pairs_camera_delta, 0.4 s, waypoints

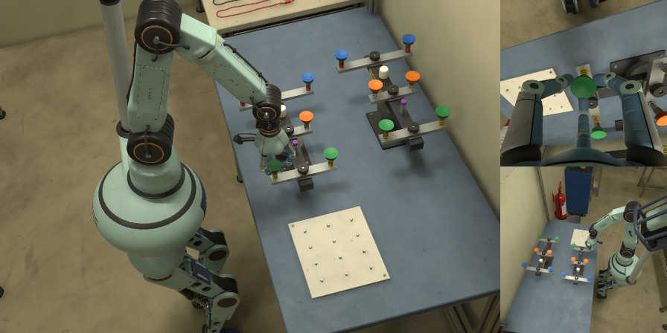R 67 -6 1841, 10 62 78, 52 -70 49, 36, tips 0 -26 146, 22 12 146, -24 14 146. Base. Camera 1597, -9 -62 -78

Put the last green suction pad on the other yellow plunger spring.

position x=+0 y=+4 z=+5 rotation rx=-0.3 ry=+0.0 rz=+0.0 grip=-15 thumb thumb_x=+0 thumb_y=+9 thumb_z=-3 index index_x=-10 index_y=-5 index_z=-3 middle middle_x=+10 middle_y=-6 middle_z=-4 | base forward=+0 left=+0 turn_left=+0.0
